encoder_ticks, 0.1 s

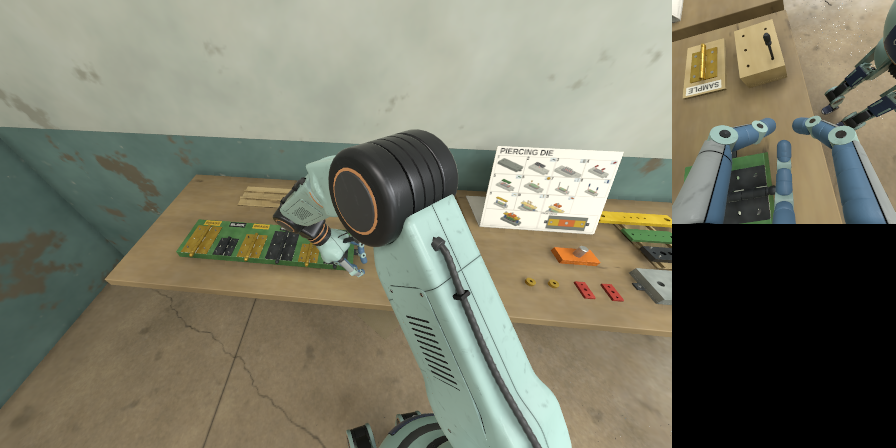R joints -23 36 96 -34 75 -78, 423 52 962, -21 -63 -75, -55 71 -44, 23, tips 0 -19 147, 17 10 147, -17 10 147. Torso joints 285. Base. Head -12 46. Camera 52 195 1538, 68 -14 -72, -20 -98 0
1785,2454,3139,1666,2907,1166,23,0,-19,147,17,10,147,-17,10,147,285,0,0,2048,1917,2570

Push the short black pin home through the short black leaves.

1961,2327,3243,1859,2742,1002,23,0,-19,147,17,9,147,-17,10,147,285,0,0,2048,1918,2569
